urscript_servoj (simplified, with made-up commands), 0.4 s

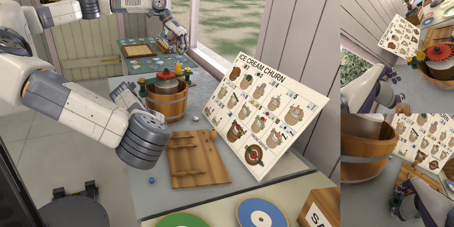R joints 58 41 -93 121 22 -89 114, 460 -125 787, 2 13 -99, 90 -43 -4, 28, tips 15 24 125, 24 66 126, 6 67 126, -10 40 66, -22 39 59. L joints 95 28 -95 55 118 -61 -40, 711 143 1011, 0 0 -100, -49 87 0, 34, tips 15 -22 124, 24 -71 125, 6 -71 126, -10 -40 66, -22 -39 59. Torso joints 673. Base. Camera 168 -797 1341, 40 74 -53, 88 -48 0
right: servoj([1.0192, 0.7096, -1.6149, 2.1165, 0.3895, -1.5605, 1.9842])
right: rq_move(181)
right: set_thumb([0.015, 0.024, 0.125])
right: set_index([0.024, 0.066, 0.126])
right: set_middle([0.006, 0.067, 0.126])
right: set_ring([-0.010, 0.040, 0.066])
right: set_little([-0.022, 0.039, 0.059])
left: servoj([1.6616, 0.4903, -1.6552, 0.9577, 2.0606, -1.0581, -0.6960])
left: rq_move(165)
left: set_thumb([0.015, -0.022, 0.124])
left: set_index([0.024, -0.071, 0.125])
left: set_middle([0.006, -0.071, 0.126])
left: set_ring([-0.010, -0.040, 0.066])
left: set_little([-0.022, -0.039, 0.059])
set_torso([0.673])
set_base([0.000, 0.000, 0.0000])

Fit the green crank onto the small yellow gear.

right: servoj([1.0298, 0.7134, -1.6028, 2.1340, 0.4063, -1.5781, 1.9782])
right: rq_move(227)
right: set_thumb([0.016, 0.040, 0.120])
right: set_index([0.023, 0.061, 0.124])
right: set_middle([0.006, 0.060, 0.123])
right: set_ring([-0.010, 0.040, 0.063])
right: set_little([-0.020, 0.040, 0.056])
left: rq_move(164)
left: set_thumb([0.015, -0.022, 0.125])
left: set_little([-0.021, -0.039, 0.059])
